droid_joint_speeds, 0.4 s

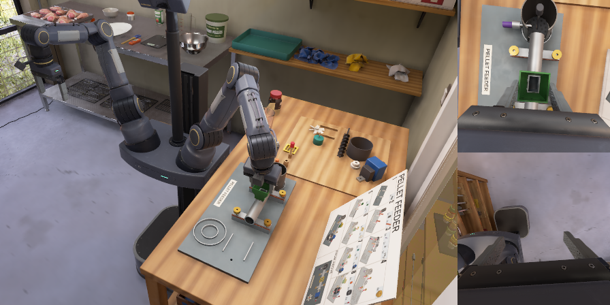R joints -34 -13 -26 89 -26 105 3, 298 -341 249, 0 0 -100, 0 -100 0, 110. L joints 61 7 25 83 -30 94 146, 264 528 130, -31 0 -95, 0 100 0, 55. Torso joints 586. Base. Camera 1055 741 910, -72 -31 -62, -44 90 5

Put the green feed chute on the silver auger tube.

[0.00, 0.00, 0.00, 0.00, 0.00, 0.00, 0.00, 0.00, 0.00, 0.01, 0.00, -0.01, 0.00, 0.00, 0.00, 0.39, 0.000, 0.000, 0.000, 0.000]
